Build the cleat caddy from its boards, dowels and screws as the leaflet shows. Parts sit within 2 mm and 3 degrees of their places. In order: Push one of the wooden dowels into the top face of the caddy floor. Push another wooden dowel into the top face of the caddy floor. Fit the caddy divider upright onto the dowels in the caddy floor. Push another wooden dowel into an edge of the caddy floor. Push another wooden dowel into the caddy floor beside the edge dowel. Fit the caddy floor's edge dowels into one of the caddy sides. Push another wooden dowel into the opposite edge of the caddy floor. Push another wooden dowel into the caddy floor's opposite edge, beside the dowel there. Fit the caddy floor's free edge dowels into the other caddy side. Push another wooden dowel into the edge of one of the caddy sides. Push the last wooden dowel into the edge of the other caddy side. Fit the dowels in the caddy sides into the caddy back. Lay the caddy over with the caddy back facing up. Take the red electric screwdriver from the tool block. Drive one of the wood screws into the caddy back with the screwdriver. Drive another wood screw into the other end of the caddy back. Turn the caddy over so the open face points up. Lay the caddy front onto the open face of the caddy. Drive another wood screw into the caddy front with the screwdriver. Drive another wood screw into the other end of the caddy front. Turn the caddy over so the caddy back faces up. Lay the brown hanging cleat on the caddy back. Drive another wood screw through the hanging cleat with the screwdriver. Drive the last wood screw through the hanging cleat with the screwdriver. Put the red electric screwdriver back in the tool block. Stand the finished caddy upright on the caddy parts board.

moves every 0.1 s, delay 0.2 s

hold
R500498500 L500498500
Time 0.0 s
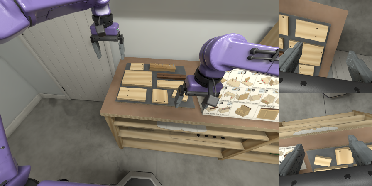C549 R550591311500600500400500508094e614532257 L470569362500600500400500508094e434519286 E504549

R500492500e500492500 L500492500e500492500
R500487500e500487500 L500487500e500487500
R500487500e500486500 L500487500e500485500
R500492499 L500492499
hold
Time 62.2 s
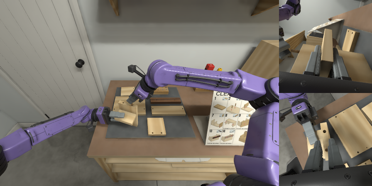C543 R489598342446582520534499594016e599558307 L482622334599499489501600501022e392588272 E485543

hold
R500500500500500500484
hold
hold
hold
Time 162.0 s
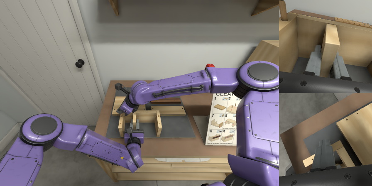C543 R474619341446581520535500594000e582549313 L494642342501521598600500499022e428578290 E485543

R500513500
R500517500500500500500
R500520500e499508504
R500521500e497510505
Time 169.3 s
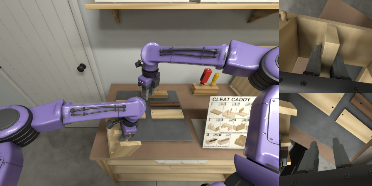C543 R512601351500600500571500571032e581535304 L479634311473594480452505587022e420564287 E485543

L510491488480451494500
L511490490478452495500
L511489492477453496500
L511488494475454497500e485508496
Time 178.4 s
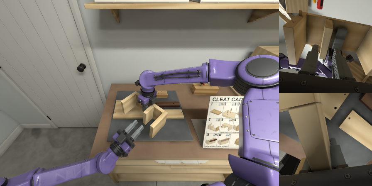C543 R511628350502600500571499571022e579544311 L501622325569479569429501570032e388613256 E485543

L499500499
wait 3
L494499502508499507500
L489499505516497515500
L484499508528495525500
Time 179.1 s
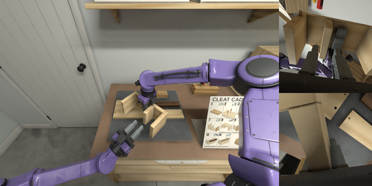C543 R511628350502600500571499571022e579544311 L501622324569479569429500570032e388612256 E485543

L483499508537493532500
L482499509543491537500
L481499509547491539500
L481499509548491539500
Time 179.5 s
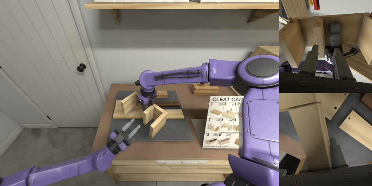C543 R511628350502600500571499571022e579544311 L496622327571476566432454557032e385607256 E485543

L480499509549491539500
L480499509549491538500
L481500509550491538500
L481500509550492537500
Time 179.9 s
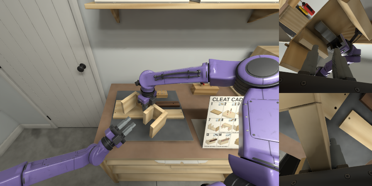C543 R511628350502600500571499571022e579544311 L490622330575474561454413519032e383602257 E485543

L481500509551493536500
L479500509551494535500
L479501509552494535500
L478501509553495534500
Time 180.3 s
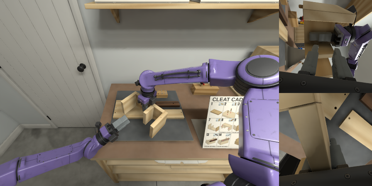C543 R511628350502600500571499571022e579544311 L484622333581474552493407464032e381597258 E485543

L478501510553495533500
L478501510553496532500
L479501510553497532500
L478501510554499531500
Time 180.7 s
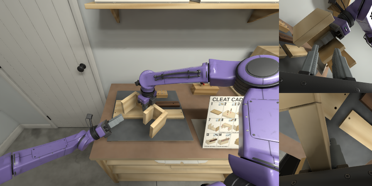C543 R511628350502600500571499571022e579544311 L476623337588478542528453416032e381593258 E485543

L479502509552500529500
L484501507538501521500
hold
L497500501
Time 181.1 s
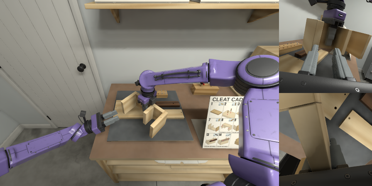C543 R511628350502600500571499571022e579544311 L470623340593485533535509407032e381589259 E485543

hold
hold
hold
hold
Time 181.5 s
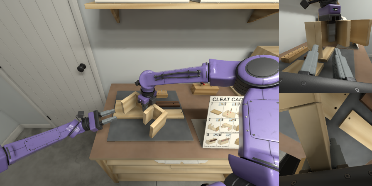C543 R511628350502600500571499571022e579544311 L469623340594487531533522408032e381589260 E485543

hold
R500497499
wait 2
L493500503517501509500
L486501506534502518500
L480502509548504525500
R499498500500502500500 L478503510553506527500
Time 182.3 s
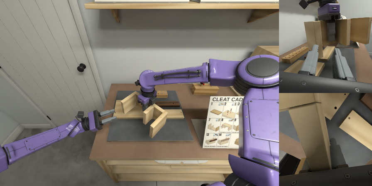C543 R511628350502600500571499571022e579544311 L467623341595490529530537412032e381588260 E485543

R496500501500509500500 L477503510554508527500
R492502503501519499500 L477504510554509527500
R487505505502533500500 L477504510554511527500
R483507507502544500500 L477504510554512527500
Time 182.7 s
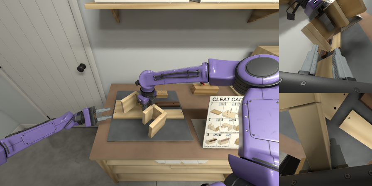C543 R510629351502600501576498565022e577543311 L460625344598504520507585448032e382586262 E485543

R480507508503552501500e469491501 L477504510553514526500
R479508509503555502500 L478504510552516526500
R478509509503557503500 L478505510551518526500
R478510509502558503500 L479504510550520527500
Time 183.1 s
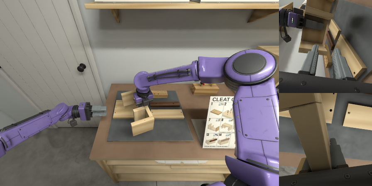C543 R505632353503600503598497517022e568540312 L453626348597522513477597506032e383583264 E485543

R478510509502558504500 L478504510549522527500
R478511509501558504500 L478504510548524527500
R478511508501558504500 L477504510546526527500
R479512508500558504500 L477504510544526527500
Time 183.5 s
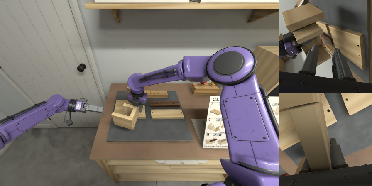C543 R498635356502600504589500454022e555538311 L446628351590543510460568561032e385579266 E485543

R481513507499558503500 L479504509540526526500
R482513507498557503500 L481503509535524524500
R484514506498552502500 L483502508528521520500
R486515505498545502500e478512501 L484502508521516516500
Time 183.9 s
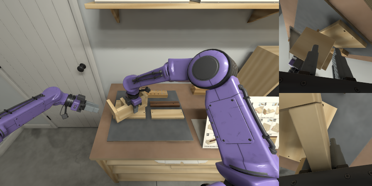C543 R492640359500600502542501409022e544540310 L439629354577562510470522593032e386576267 E485543

R490519503499531501500e484514503 L488501505512510510500
R493521502500518501500 L493500503506505505500
R496517500 L498500501502502502500
hold
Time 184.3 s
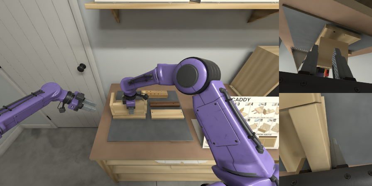C543 R488648360500600499501499400022e537544311 L435630356570571512483500599032e386574268 E485543

hold
L500499499
hold
hold
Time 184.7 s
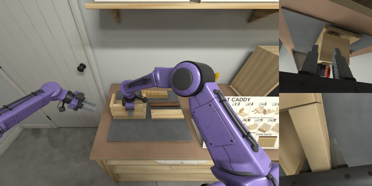C543 R487649361499600500500500400022e536546312 L435630357570571512483500599032e387574268 E485543

hold
hold
L501499499
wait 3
R500499500
R500501501501501501500
R500502501
R500502501
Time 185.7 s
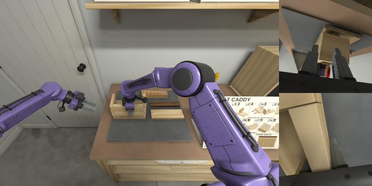C543 R487649361499600500500500400022e536546312 L435630357570571512483500599032e387574268 E485543

R500503500
R500505500
R500507500
R500508500
